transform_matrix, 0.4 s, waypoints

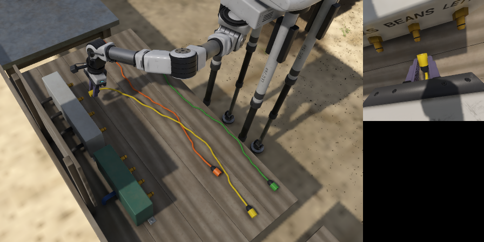R 794 -219 73, 23 -2 -97, -3 -100 1, 22. Base. Camera 1081 673 1133, -39 -43 -82, -79 60 6
matrix: 0.972 -0.031 0.235 0.794 -0.028 -0.999 -0.019 -0.219 0.235 0.012 -0.972 0.073; gripper: 0.022
base: 0.000 0.000 0.000

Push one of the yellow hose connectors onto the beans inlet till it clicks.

matrix: 0.972 0.008 0.237 0.808 0.010 -1.000 -0.010 -0.218 0.237 0.012 -0.971 0.073; gripper: 0.000
